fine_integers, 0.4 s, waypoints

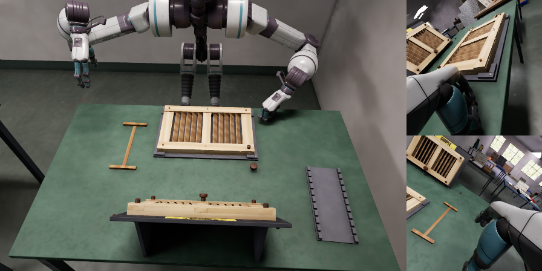R 501 -459 279, 0 0 -100, 100 0 0, 119, tips 21 -14 152, 30 130 154, 6 130 155. L 470 366 -6, 2 -2 -100, -65 76 -3, 3, tips 24 -40 133, 27 -72 135, 9 -55 91. Base. Camera 1493 80 1055, -64 -3 -76, -4 100 0
50132,-45920,27904,22188,22174,-28,11900,2134,-1352,15193,2992,12961,15359,578,13028,15450,46953,36605,-562,-10757,29367,-448,307,2419,-4011,13291,2705,-7245,13520,863,-5470,9094,0,0,0

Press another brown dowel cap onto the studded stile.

50167,-45868,27937,22209,22213,6,11900,2126,-1344,15195,2996,12954,15362,572,13021,15453,46952,36608,-128,-10758,29365,-449,0,2526,-4750,13057,2816,-6523,13196,865,-5393,8453,18,31,3
